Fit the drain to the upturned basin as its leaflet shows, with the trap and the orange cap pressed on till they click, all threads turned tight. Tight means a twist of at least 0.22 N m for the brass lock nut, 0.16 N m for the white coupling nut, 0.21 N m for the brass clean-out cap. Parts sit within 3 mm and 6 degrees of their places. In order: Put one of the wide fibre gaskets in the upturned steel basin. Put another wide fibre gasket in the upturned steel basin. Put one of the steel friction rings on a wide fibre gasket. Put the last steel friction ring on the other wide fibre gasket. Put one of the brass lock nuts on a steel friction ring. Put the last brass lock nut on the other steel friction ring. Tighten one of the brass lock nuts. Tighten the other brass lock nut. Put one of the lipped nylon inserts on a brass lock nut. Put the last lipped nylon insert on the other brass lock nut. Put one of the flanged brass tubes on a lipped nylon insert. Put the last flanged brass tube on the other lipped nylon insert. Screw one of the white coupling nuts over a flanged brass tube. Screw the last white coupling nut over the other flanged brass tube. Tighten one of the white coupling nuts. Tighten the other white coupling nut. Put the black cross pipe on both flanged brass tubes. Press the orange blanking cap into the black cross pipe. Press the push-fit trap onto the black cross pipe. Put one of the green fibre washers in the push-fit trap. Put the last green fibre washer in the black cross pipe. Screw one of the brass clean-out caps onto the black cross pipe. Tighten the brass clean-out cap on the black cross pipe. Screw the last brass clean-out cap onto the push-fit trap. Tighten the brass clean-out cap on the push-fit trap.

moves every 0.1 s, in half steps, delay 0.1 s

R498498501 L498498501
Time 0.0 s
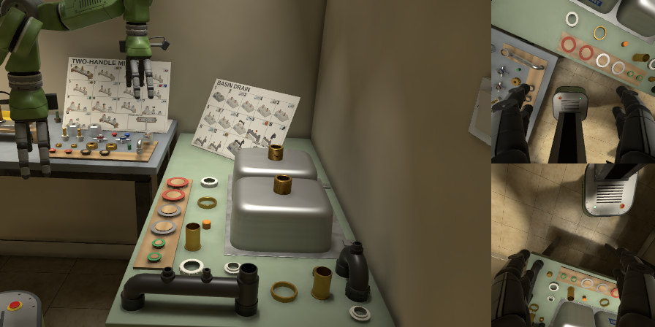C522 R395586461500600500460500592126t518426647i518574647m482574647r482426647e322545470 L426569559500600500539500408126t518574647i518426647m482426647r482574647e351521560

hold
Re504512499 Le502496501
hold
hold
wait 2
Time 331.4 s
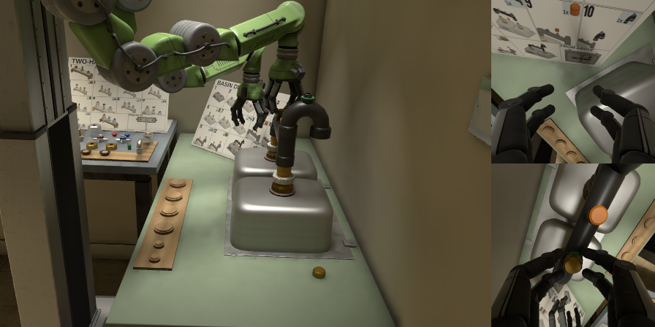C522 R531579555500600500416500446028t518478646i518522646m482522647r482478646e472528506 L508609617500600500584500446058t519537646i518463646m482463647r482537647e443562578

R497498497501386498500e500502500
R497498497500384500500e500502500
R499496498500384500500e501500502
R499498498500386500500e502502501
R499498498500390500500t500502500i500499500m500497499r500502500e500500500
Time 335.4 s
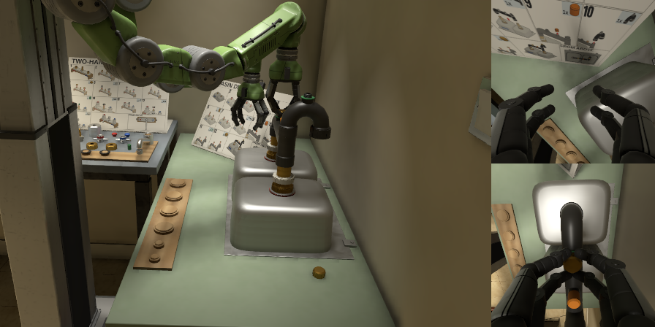C522 R531579555500600500600500500003t519490646i518510646m482506646r482491645e474543508 L508609617500600500584500446058t519537646i518463646m482463647r482537647e443562578

R497496497500500500500
hold
Ri500493497m500493497
Rt499502498i500497498m500498498r500502498
Rt499494500i500505500m500507500r500494500
Rt499489500i500510501m500514501r500488501
Rt499489501i500511501m500515501r500487501
R499498498t499491501i500510501m500513501r500490501
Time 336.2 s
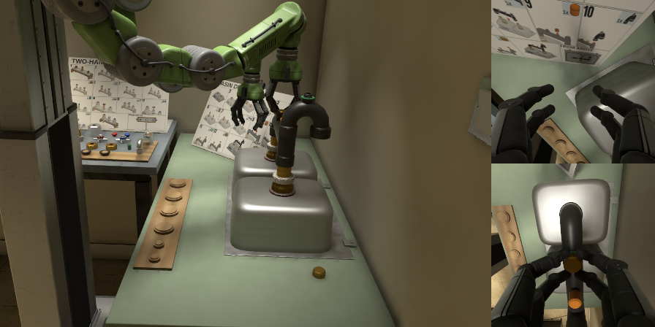C522 R531579555500600500600500500013t519485646i518514646m482512646r482487646e475543508 L508609617500600500584500446058t519537646i518463646m482463647r482537647e443562578

R499500498500494500500t500497500i500504500m500506500r500496500
R499498498500456500500m500501500
R497498497500412500500
R497498497500390500500
R497498497500386500500
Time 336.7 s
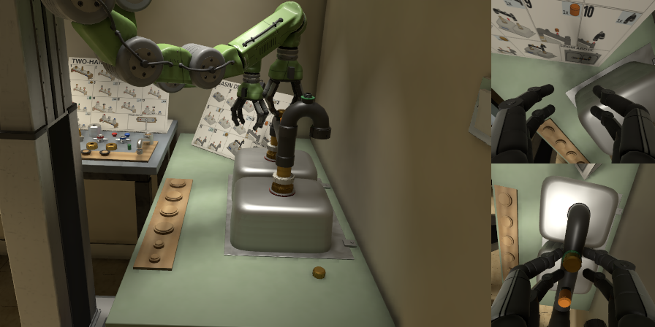C522 R531579555500600500594500533028t518478646i518522647m482523647r482478646e474541508 L508609617500600500584500446058t519537646i518463646m482463647r482537647e443562578

R497498497500384500500
R496500499500384500500
R498500499500386500500
R499498498500386500500
R499496498500386500500
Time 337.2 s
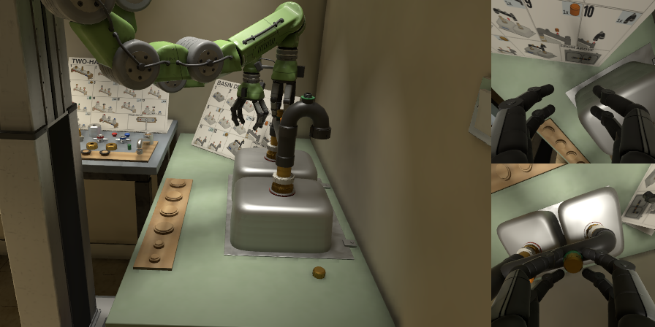C522 R531579555500600500515500599028t519478646i518522647m482522646r482478646e473537508 L508609617500600500584500446058t519537646i518463646m482463647r482537647e443562578

R497498497500384500500
R497498497500384500500
R497498497500386500500
R499498498500386500500
R499498498500384500500
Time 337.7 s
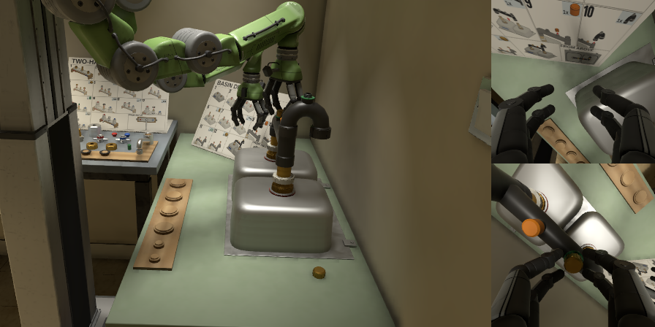C522 R531579555500600500419500559028t519478646i518522647m482522646r482478646e472532507 L508609617500600500584500446058t519537646i518463646m482463647r482537647e443562578

R499498498500384500500
R497498497502386501500
R497498497502386499500e500496500
R497498497501386498500e500504500
R499498498500384500500e501502502
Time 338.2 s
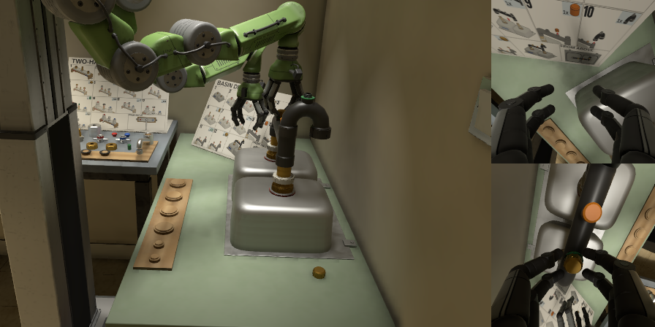C522 R531579555500600500410500455028t519478646i518522647m482522646r482478646e472528506 L508609617500600500584500446058t519537646i518463646m482463647r482537647e443562578

R499496498500384500500e501498502
R499498498500386500500e499502502
R496498499500386500500
R496498499500384500500e502500501 Le502498501
R499498498501388498500t500502500i500498500m500498500r500501500e500506500
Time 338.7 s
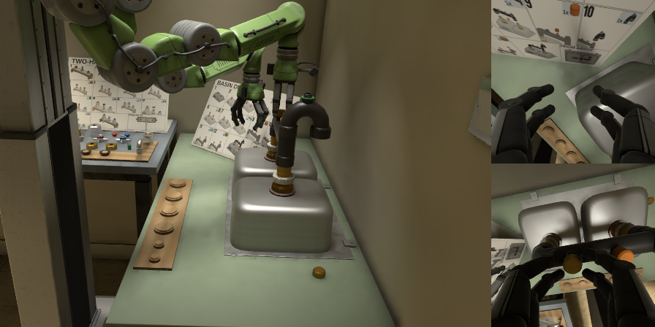C522 R531579555500600500498500400028t519478646i518522647m482522646r482478646e472528506 L508609617500600500584500446058t519537646i518463646m482463647r482537647e443562578

R497500497500428500500t500505500i500495500m500495500r500504500
R497498497500474500500e504504501 Le502498501
R499498498t500505500i500495500m500495500r500504500
Rt500505500i500495500m500495500r500504500
Ri500495500m500495500r500504500
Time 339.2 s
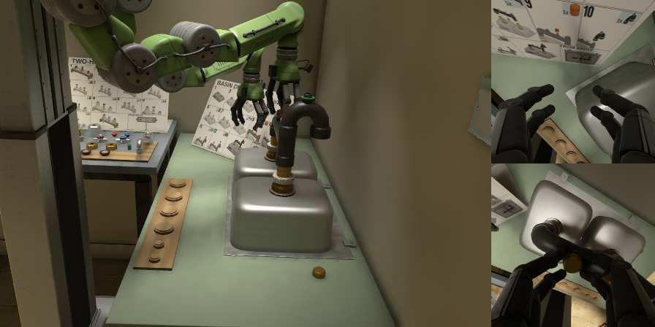C522 R531579555500600500550500413019t519483646i518518647m482517646r482481646e472529506 L508609617500600500584500446058t519537646i518463646m482463647r482537647e443562578

Rt500505500i500495500m500495500r500504500
Rt500505500i500495500m500495500r500504500
R497498497502506501500t500505500i500495500m500495500r500504500
R497498497502544501500t500505500i500495500m500500499r500504500
R499500498500588500500t500506499i500500499m500501499r500505500
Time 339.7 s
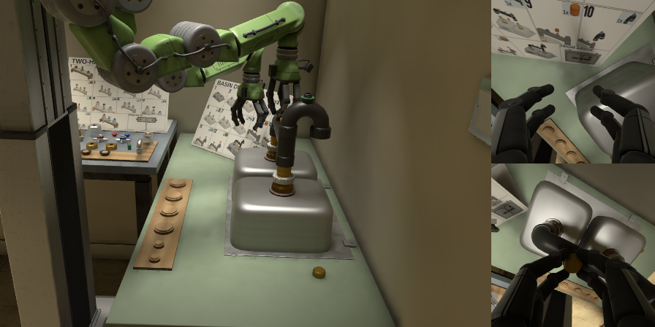C522 R531579555500600500548500412007t519489647i518511647m482512647r482486646e472529506 L508609617500600500584500446058t519537646i518463646m482463647r482537647e443562578

R499500498500610500500t500504499r500499500
R497498497500614500500t500504498i500494498m500492498r500504498
R497498495500616500500t500506496i500487495m500485495r500508496
R499498496500616500500t500509496i500484494m500483494r500513495
R499498498500614500500t499509496m500486495
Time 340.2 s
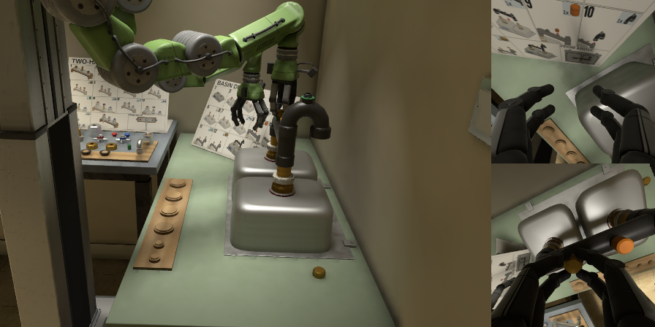C522 R531579555500600500455500411002t519491647i518509646m482511646r482489646e473535507 L508609617500600500584500446058t519537646i518463646m482463647r482537647e443562578

R496498499500614500500i500488495m500489495r500513495
R496498499500616500500i500489495
R499498498500616500500t499509496m500489495
R499498498500614500500e505502504
R497498497500614500500e502492501 Le503506503
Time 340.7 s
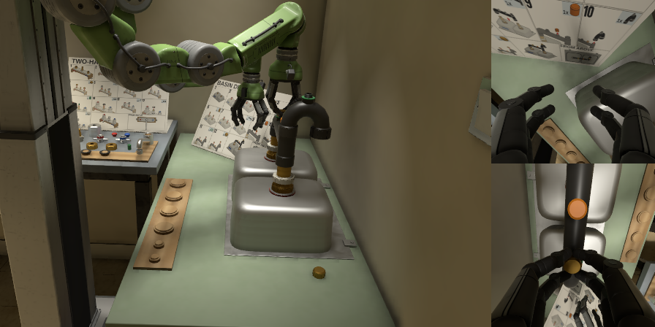C522 R531579555500600500400500499000t519491646i518507646m482509646r482489646e474540508 L508609617500600500584500446058t519537646i518463646m482463647r482537647e443562578

R497498497500616500500
R497498497500616500500e504500501
R499498496500614500500
R497498495500610500500e504500501
R497498497500572500500
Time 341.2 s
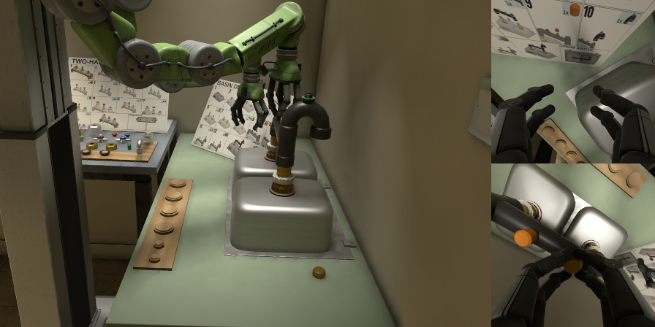C522 R531579555500600500452500588000t519492646i518507646m482509646r482490646e474540508 L508609617500600500584500446058t519537646i518463646m482463647r482537647e443562578

R497498497500526500500
Rt499506498i500493497m500492497r500508497
Rt499507497i500491496m500490496r500509496
R499498496500504500500t499506498i500492497m500491497r500508497
R499498496500532500500t499506497e502498499
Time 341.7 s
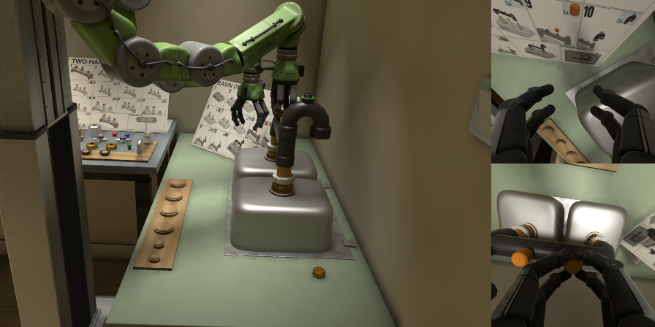C522 R531579555500600500482500598000t519492647i518508646m482510646r482490646e474540508 L508609617500600500584500446058t519537646i518463646m482463647r482537647e443562578

R497498497501560498500i500490496m500489496r500509496
R497498497501548498500t499507496i500489495m500488494r500510495
Rt499507497i500490496m500489495r500509496
R499498496502504501500m500488495r500510496
Rt499509496i500488495m500487494r500511495
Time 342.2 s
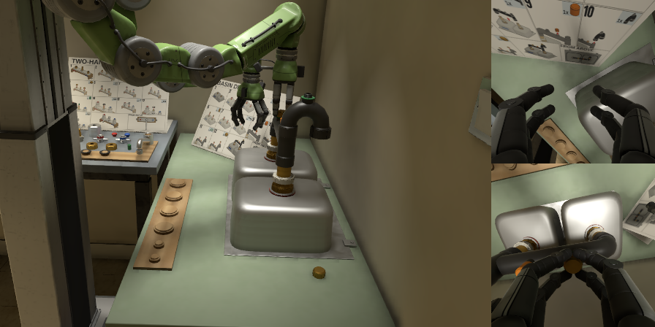C522 R531580555500600500513500599000t519491646i518508646m482510646r482490646e474541508 L508609617500600500584500446058t519537646i518463646m482463647r482537647e443562578

R497498497500500500500
R497498497500504500500
R497498497500532500500
R497498497500560500500
R497498497500548500500
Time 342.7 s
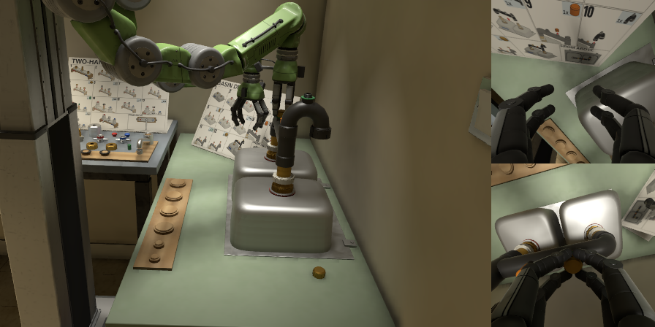C522 R531580555500600500523500597000t519492646i518507646m482510646r482491645e474542508 L508609617500600500584500446058t519537646i518463646m482463647r482537647e443562578

R497498497500520500500
hold
hold
R497498495500524500500e502496501
R497498495500546500500e500490500 Le502500501
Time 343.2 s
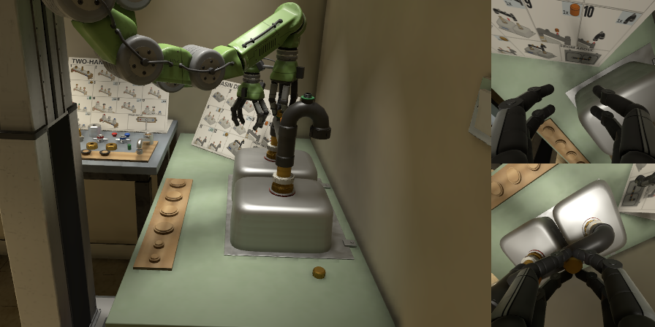C522 R531580555500600500543500590000t519491646i518507646m482510646r482491645e474542508 L508609617500600500584500446058t519537646i518463646m482463647r482537647e443562578

R497498497500534500500
R497498497500514500500
hold
hold
hold
hold
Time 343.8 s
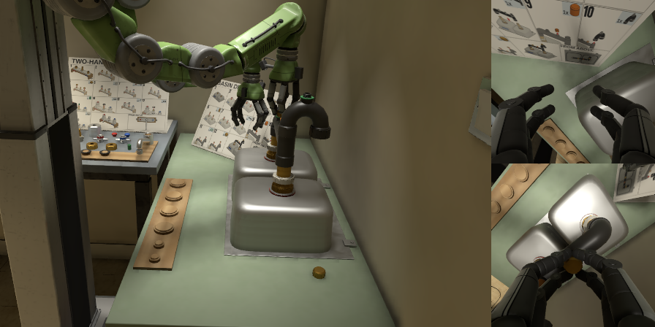C522 R531580555500600500560500580000t519492646i518506646m482510646r482492645e474541508 L508609617500600500584500446058t519537646i518463646m482463647r482537647e443562578

R495498496
Rt500509496i500489495r500509496
R495498496t500505497i500493496m500490496r500506497
R493498496t499499499i500501499m500498499r500499500
Rt499494500i500507500m500503500r500495501
Rt499493501i500508501m500504500r500494502
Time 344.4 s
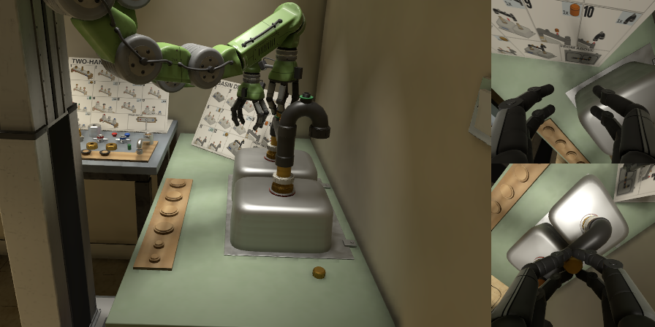C522 R530580555500600500561500579000t519491646i518507645m482511646r482492645e474541508 L508609617500600500584500446058t519537646i518463646m482463647r482537647e443562578

Rt499494501i500508501r500493502
Ri500508502r500492502
R499496498t500500501r500496501
R501498498t500501500i500504501r500499500
R501498498i500501500m500499500r500502500
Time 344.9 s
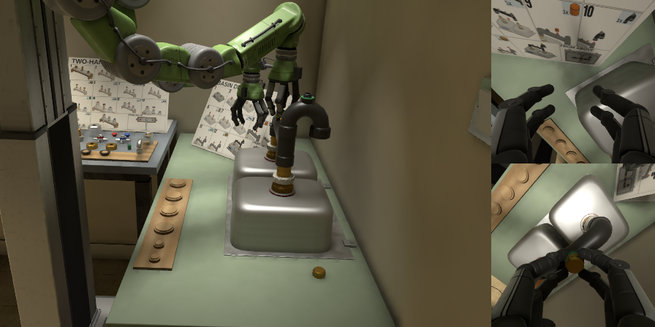C522 R530579555500600500562500579015t518485647i518516647m482515647r482484647e474541508 L508609617500600500584500446058t519537646i518463646m482463647r482537647e443562578

Ri500498500m500499500
R499498498
Rt500496500i500501500m500503500r500497500
R499498498t500491500i500507500m500508500r500491500
Rm500508500
hold
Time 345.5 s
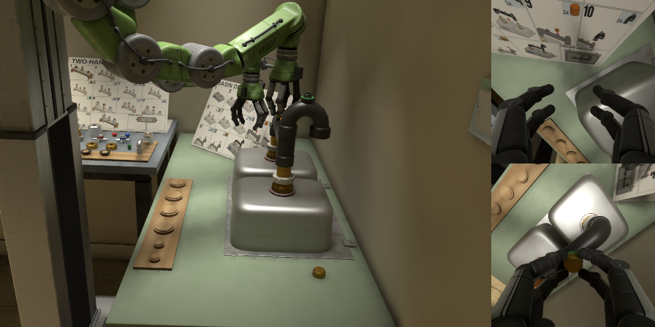C522 R531579555500600500562500579019t518483647i518517647m482517647r482483647e474541508 L508609617500600500584500446058t519537646i518463646m482463647r482537647e443562578

hold
hold
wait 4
R497480497t500501500i500499500m500499500r500501500
R499458496500498500500
R509426492
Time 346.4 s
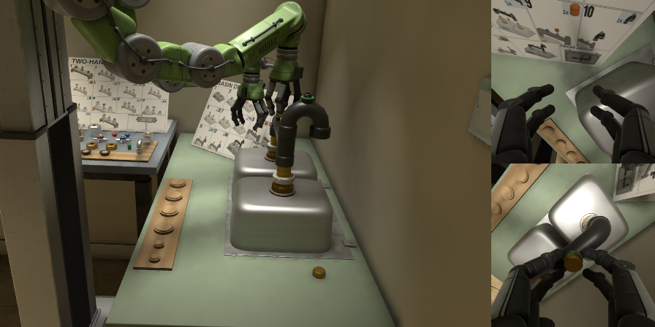C522 R531578555500600500562500579029t518477646i518523647m482523647r482477647e474540508 L508609617500600500584500446058t519537646i518463646m482463647r482537647e443562578

R521402486500498500500
R547398468500496500500
R574416449500496500500
R591448427
R598478413501498498500
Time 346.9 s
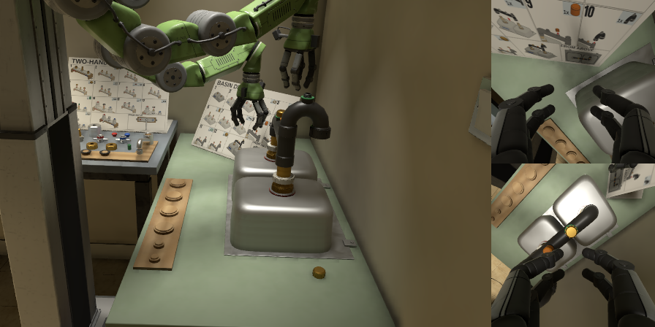C522 R541556549500600500559500580027t518478646i518522647m482522647r482478647e482520507 L508609617500600500584500446058t519537646i518463646m482463647r482537647e443562578

R590500402501496498500
R577512392501496498500
R555522381501496498500
R534528374
R510534371501498498500
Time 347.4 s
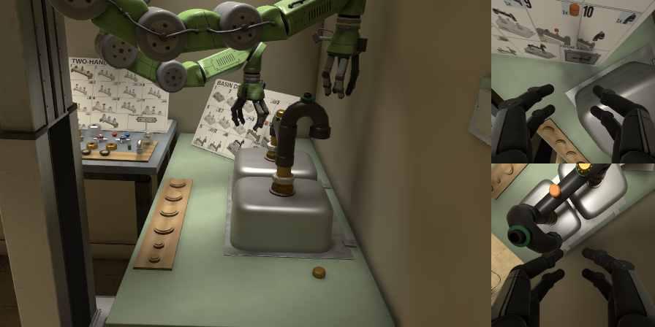C522 R564556521499600500557500582027t518478646i518522647m482522647r482478647e495517494 L508609617500600500584500446058t519537646i518463646m482463647r482537647e443562578

R493542370498496499500
R481556377
R472570387500498500500
R468584400500496500500
R468598413
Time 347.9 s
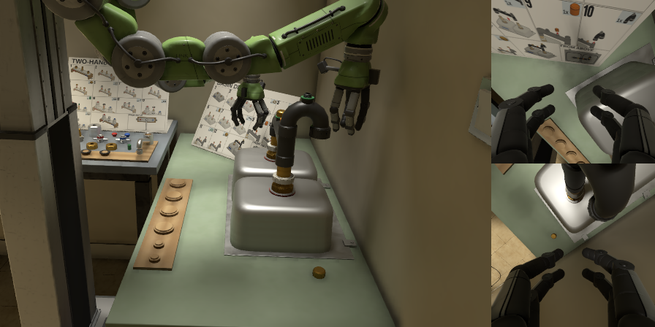C522 R562570488500600501555499584027t518478646i518522647m482522647r482478647e490533476 L508609617500600500584500446058t519537646i518463646m482463647r482537647e443562578

R471610431498498501500
R473618444498496501500
R478624456500496500500
R481628465
R485630473500498500500
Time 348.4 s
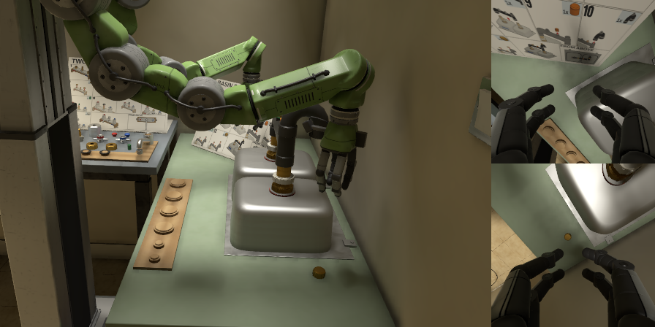C522 R555601469500600500552500586027t518478646i518522647m482522647r482478647e480555467 L508609617500600500584500446058t519537646i518463646m482463647r482537647e443562578

R489630482498496499500
R493624489499496498500
R495612494
R497582497501498498500
R498550499
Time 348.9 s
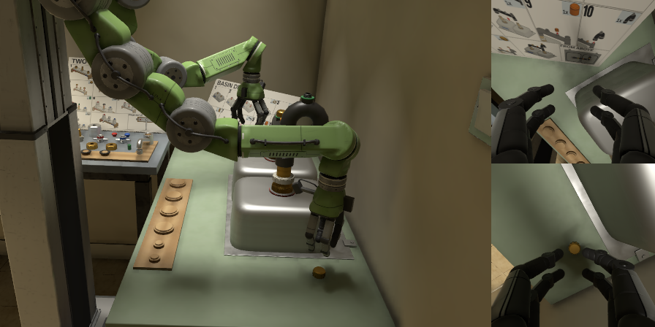C522 R552636465499600500550501587027t518478646i518522647m482522647r482478647e476564465 L508609617500600500584500446058t519537646i518463646m482463647r482537647e443562578

R498522499
R498504499
hold
hold
hold
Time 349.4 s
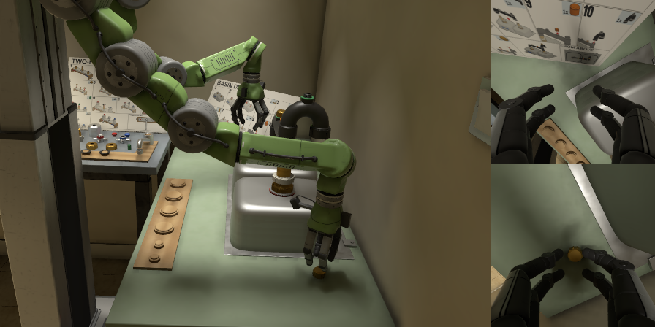C522 R552642465500600500549500587027t518478646i518522647m482522647r482478647e477564465 L508609617500600500584500446058t519537646i518463646m482463647r482537647e443562578

hold
hold
R499498502
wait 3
R499508502e502514501 Le504508501
R501518504
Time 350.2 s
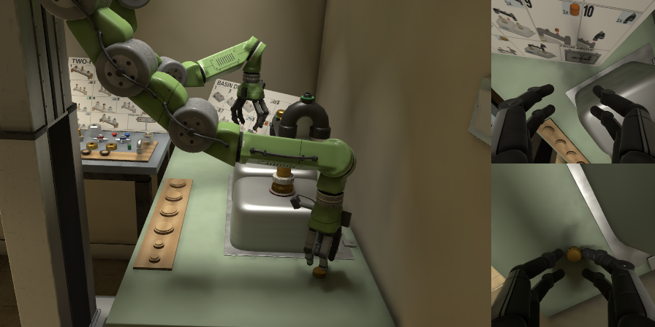C522 R553642465500600500549500587027t518478646i518522647m482522647r482478647e477564465 L508609617500600500584500446058t519537646i518463646m482463647r482537647e443562578

R499530504
R499534502t500502500i500496500m500497500r500503500
R498530499t500505500i500494500m500495500r500506500
R498518499m500495500
R498510499t500505500i500494500m500495500r500506500
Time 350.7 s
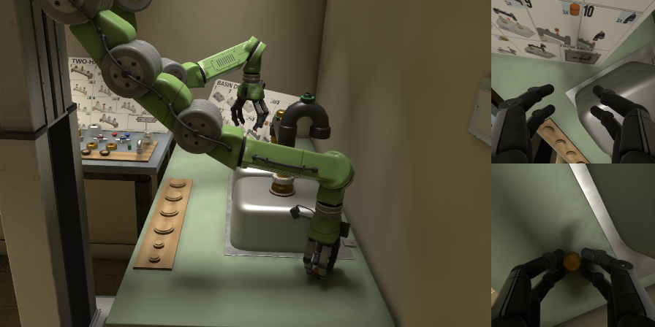C522 R553650466500600500549500587023t518480646i518519647m482520647r482480647e479564465 L508609617500600500584500446058t519537646i518463646m482463647r482537647e443563578

Rt500505500i500494500m500495500r500506500
Ri500494500m500495500r500506500
R496498499t500505500i500494500m500495500r500506500
Rt500505500i500499499m500495500r500501499
Rt500499500i500499499m500498500r500500499
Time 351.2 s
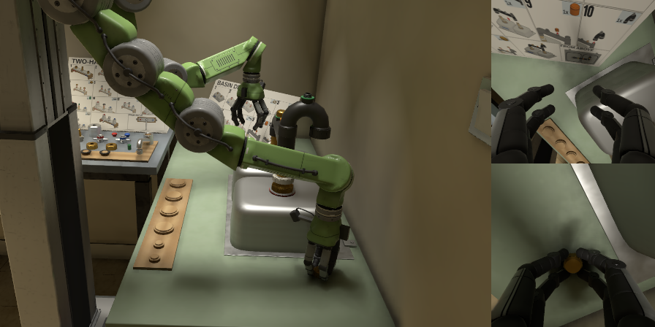C522 R553651466500600500549500587009t518487647i518512648m482513647r482488647e480564465 L508609617500600500584500446058t519537646i518463646m482463647r482537647e443563578

Rt500503498i500492496m500495497r500507497
Rt500506497i500486495m500490495r500513495
Rt500509496i500486494m500489495r500515494
R498488499t500508497i500488495r500513495e502488501 L498488499e504490501
R498470499i500489495e502472501 L498472499e504474501
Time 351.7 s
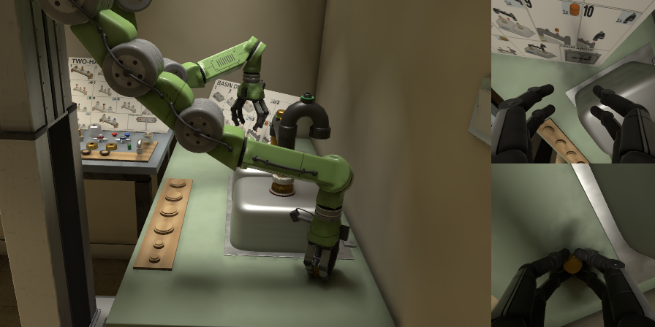C522 R553652466500600500549500587003t519489646i518509646m482509645r482490646e480564465 L508609617500600500584500446058t519537646i518463646m482463647r482537647e443563578

R498454499e500460500 L498458499e504460501
R496448499e500458500 L496450499e504456501
R496448499e500458500 L496450499e504456501
R498456499e504456501 L498456499e504458501
R498470499e508452500 L498470499e502464501
